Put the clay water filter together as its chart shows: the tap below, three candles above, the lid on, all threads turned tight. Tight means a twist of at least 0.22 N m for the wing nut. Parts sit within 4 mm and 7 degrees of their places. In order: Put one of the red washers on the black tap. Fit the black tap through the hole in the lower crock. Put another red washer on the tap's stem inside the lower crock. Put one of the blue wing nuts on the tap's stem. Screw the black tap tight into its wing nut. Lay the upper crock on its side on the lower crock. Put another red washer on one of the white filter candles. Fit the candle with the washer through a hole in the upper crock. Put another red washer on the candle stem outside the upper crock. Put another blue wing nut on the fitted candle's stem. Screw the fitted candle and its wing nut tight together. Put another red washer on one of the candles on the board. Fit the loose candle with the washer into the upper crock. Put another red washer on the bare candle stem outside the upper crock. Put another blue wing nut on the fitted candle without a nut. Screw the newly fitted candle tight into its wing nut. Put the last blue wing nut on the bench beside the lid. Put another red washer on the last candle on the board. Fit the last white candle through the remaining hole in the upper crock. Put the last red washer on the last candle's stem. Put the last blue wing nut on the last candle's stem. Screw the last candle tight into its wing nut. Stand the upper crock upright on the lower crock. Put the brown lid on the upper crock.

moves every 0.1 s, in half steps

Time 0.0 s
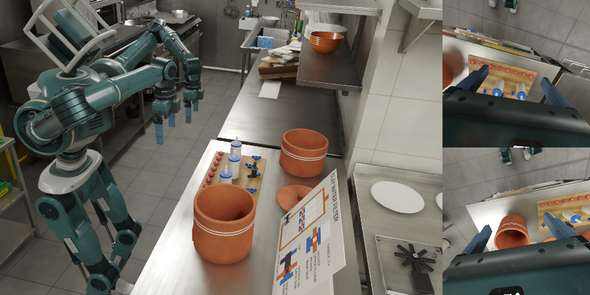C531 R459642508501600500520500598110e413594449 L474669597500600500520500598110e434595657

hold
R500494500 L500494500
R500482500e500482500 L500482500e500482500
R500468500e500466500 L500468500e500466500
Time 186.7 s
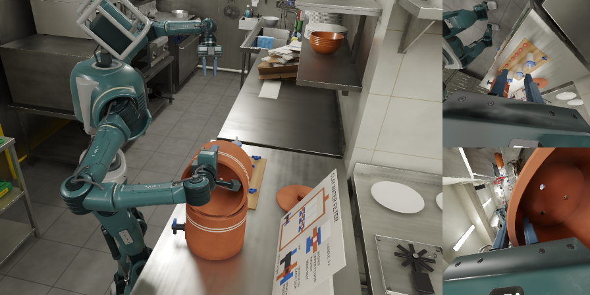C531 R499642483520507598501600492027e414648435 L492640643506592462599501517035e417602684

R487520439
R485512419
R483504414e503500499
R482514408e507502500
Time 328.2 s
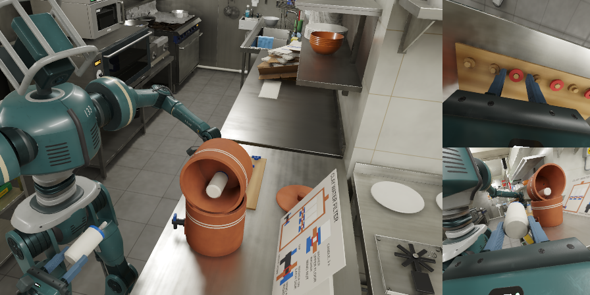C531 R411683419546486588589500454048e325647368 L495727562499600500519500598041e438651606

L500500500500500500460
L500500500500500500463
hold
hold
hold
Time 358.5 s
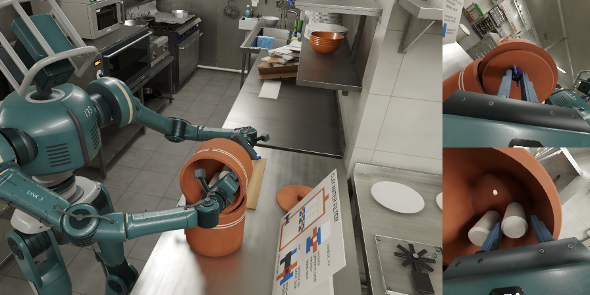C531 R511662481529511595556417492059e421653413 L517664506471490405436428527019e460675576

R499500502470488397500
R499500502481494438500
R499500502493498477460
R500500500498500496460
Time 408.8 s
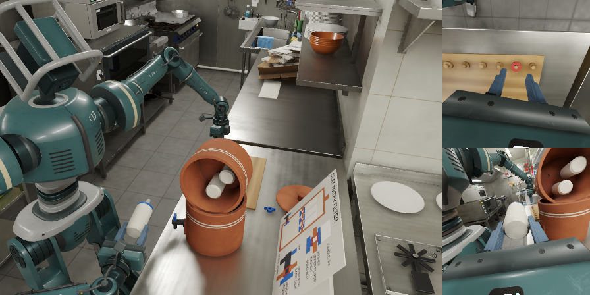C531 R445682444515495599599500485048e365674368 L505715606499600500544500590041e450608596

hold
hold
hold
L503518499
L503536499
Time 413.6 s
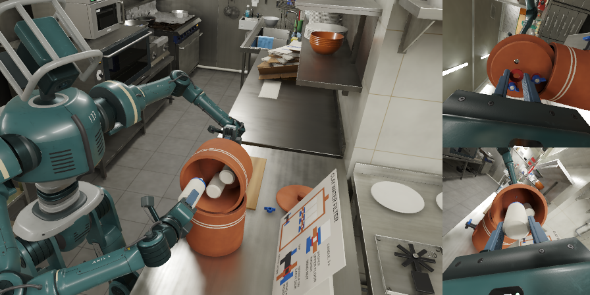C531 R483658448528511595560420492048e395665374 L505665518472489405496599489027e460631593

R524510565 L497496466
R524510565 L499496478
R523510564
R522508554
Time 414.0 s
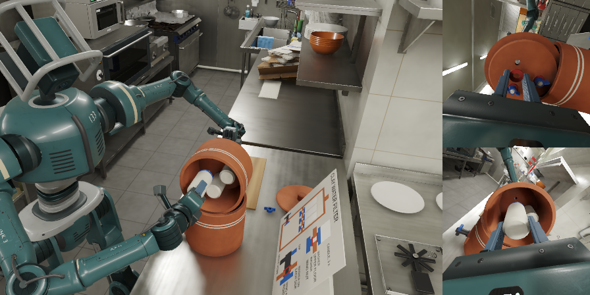C531 R487660460528511595560420492048e403667381 L504664514472489405496599489027e461631593

R517508542
R509504524
hold
hold
hold
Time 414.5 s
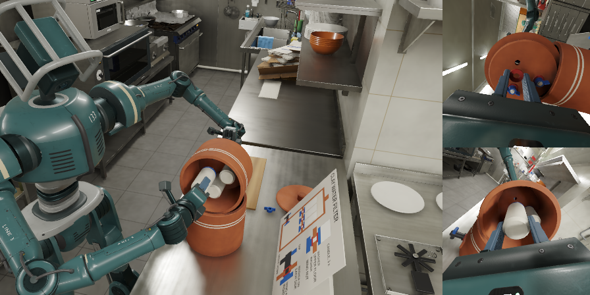C531 R490661466528511595560420492048e406667384 L504664514472489405496599489027e461631593

hold
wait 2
R499496513
R498494527
R500494535500498500500
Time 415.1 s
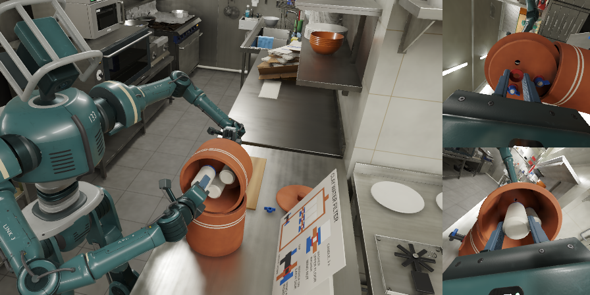C531 R490660469528511595560420492048e407667385 L504664514472489405496599489027e460631593

R500494535502498501500
R501494531
R501496526
R501498514
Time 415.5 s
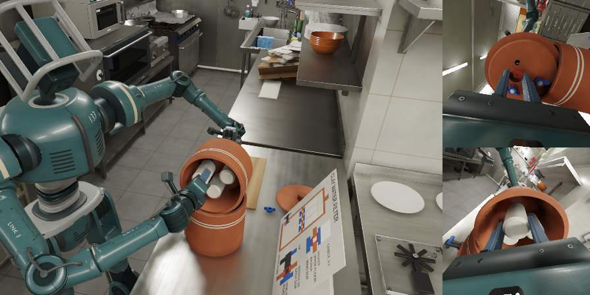C531 R490659475528511595560421492048e410667388 L504664514472489405496599489027e460631593

hold
hold
R499498502
R501500505
R504500509
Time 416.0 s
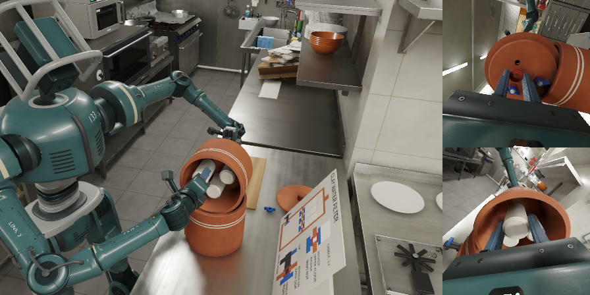C531 R490659476528511595560421492048e410667388 L504664514472489405496599489027e460631593

R504500509
R503500511
R503500511
R503500511
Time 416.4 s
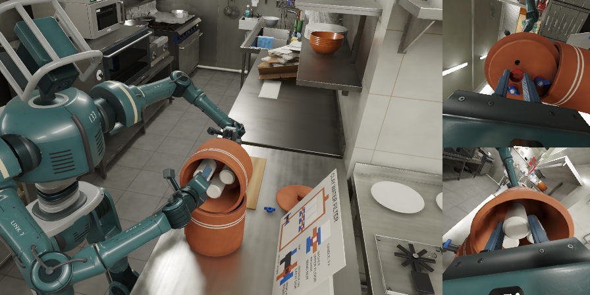C531 R491660479528511595560421492048e411667390 L504664514472489405496599489027e460631593

R503500511
R503500511
R503500511
R501500510
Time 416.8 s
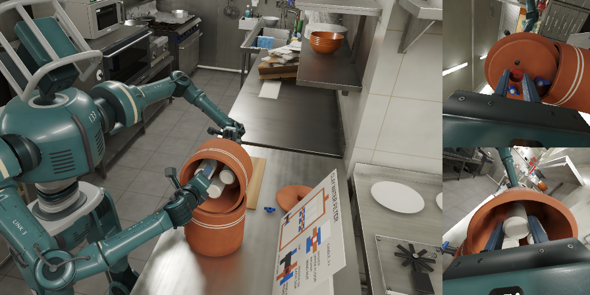C531 R492660481527511596560421492048e412667391 L504664514472489405496599489027e460631593

R501500510
R503500511
R503500511
R503500511
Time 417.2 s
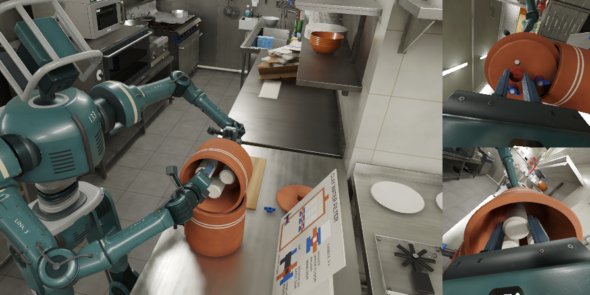C531 R492660483528511595560421492048e413667393 L504664514472489405496599489027e460631593

R504500509
R504502509
R503502511
R502500513
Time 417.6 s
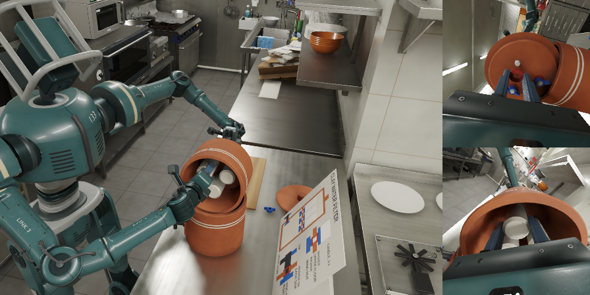C531 R493661486528511595560420492048e414667394 L504664514472489405496599489027e460631593

R503500511
R504500509
R504500509
R503500511
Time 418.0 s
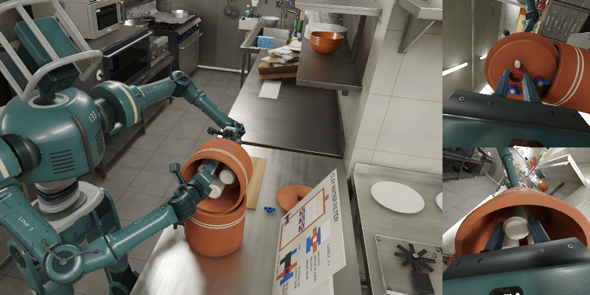C531 R494661487527511595560421492048e415667396 L504664514472489405496599489027e461631593

R500498500
hold
hold
hold
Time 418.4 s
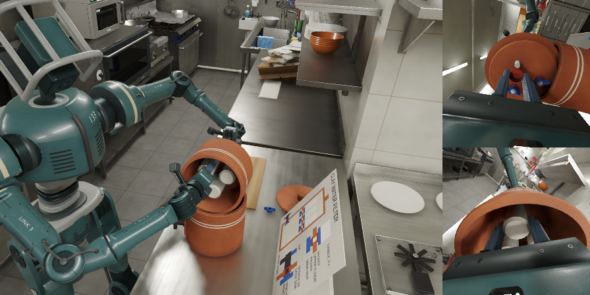C531 R494661487528511595560421492048e415667396 L504664514472489405496599489027e460631593

hold
hold
L490498497
L480498495
R497498501 L478498494
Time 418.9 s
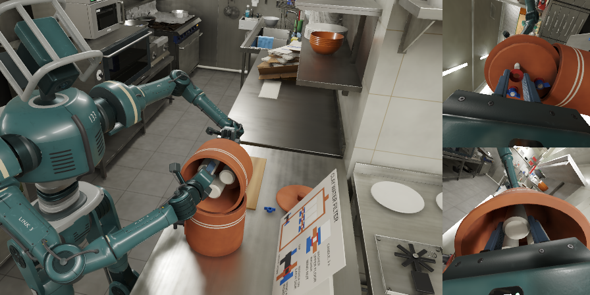C531 R494661487527511595560421492048e415667396 L502664513472489405496599489027e460630594

L483498493
L492498493
R500498500501498498500 L497498498
hold
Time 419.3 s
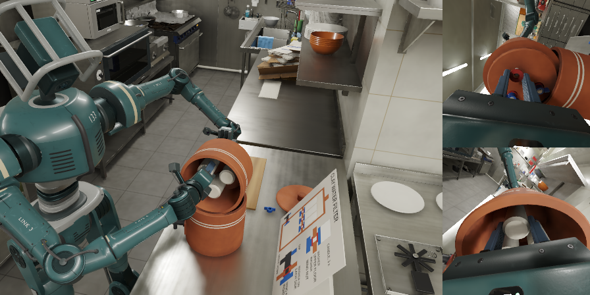C531 R493661488528511595560420492048e415667396 L500663512472489405496599489027e459629594

hold
hold
L500500496
L498500492
L496498491
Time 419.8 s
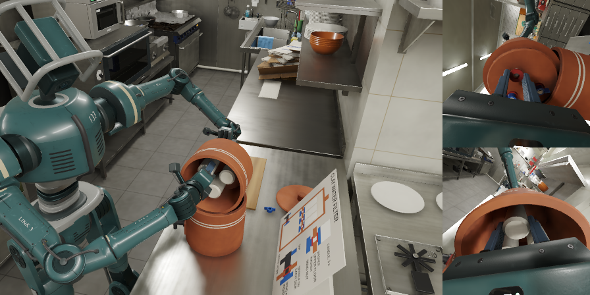C531 R494661488527511596560420492048e415667396 L500663511472489405496599489027e459629594

L496498491
L497498489
L497498489
R500500500502498501500 L497500489
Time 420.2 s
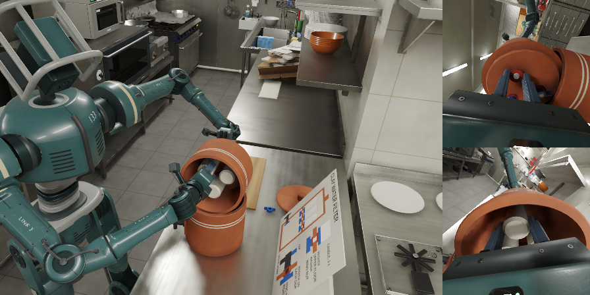C531 R494661488527511595560420492048e415667396 L499663509472489405496599489027e459629594

L496500491
R497498501 L498500492
L498498492
R500500500 L500500500
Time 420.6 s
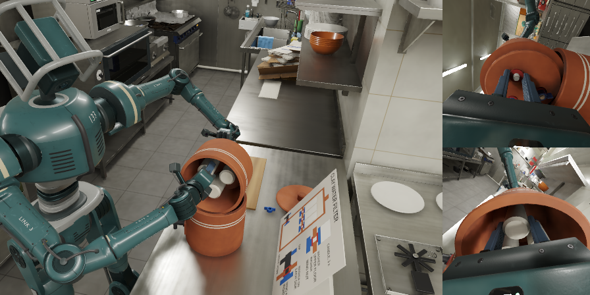C531 R494661487527511596560421492048e415667396 L499663508472489405496599489027e459629594

hold
hold
hold
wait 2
L500500500500500500511
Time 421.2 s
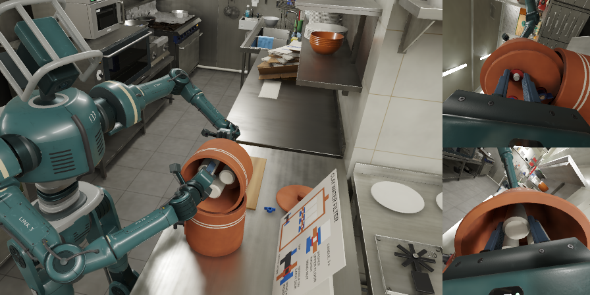C531 R494661487527511596560420492048e416667396 L499663508472489405496599489027e459629594

hold
hold
R500498500
hold
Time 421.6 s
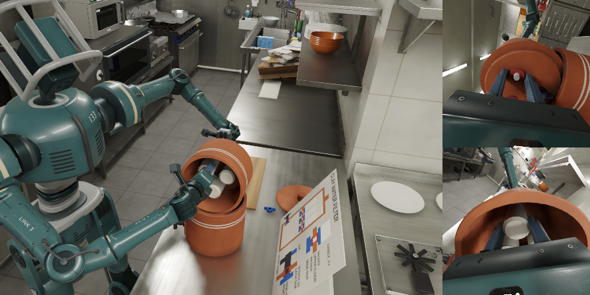C531 R494661487527511596560421493048e416667396 L499663508472489405496599489038e459629594

hold
hold
hold
hold
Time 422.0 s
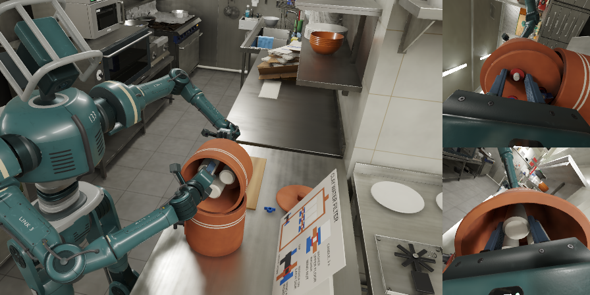C531 R494661487527511596560421493048e416667396 L499663508472489405496599489038e459629594

hold
L501500503
L507502523
L513504545501500498500
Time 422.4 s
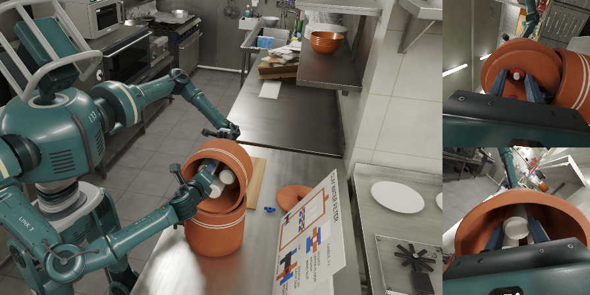C531 R494661487527511596560420492048e416667396 L500663510472489405496599489038e459629594

L522506550503500490500
L534508541506500478500
L554510518511500453500
L575512498518502429500
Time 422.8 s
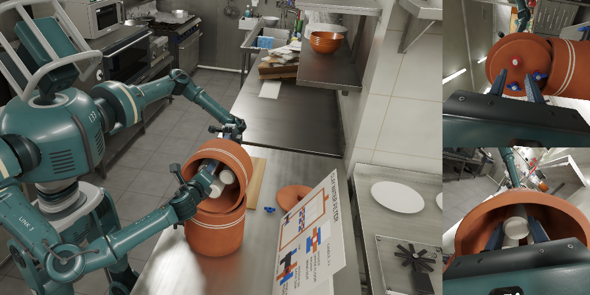C531 R494661487527511596560420492048e416667396 L507665518471498404515599494038e460631593

L589512490522508415500
L594512490521514413500
L593512492523520414500
L593514492524526415500
